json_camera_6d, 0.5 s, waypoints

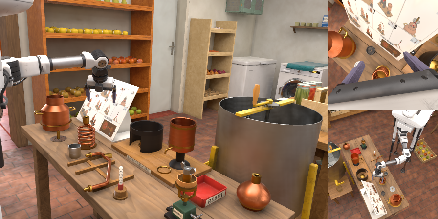R -302 -51 1357, -11 73 67, 99 10 5, 110. Base. Camera 567, 6 -96 -28
{"arm": {"position": [-0.302, -0.051, 1.357], "rotation": [0.032, -0.674, 0.738, 0.994, 0.100, 0.048], "gripper": 0.110}, "base": [0.000, 0.000, 0.000]}

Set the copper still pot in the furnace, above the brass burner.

{"arm": {"position": [-0.495, -0.087, 1.431], "rotation": [-0.299, -0.794, 0.529, 0.901, -0.053, 0.430], "gripper": 0.110}, "base": [0.000, 0.000, 0.000]}
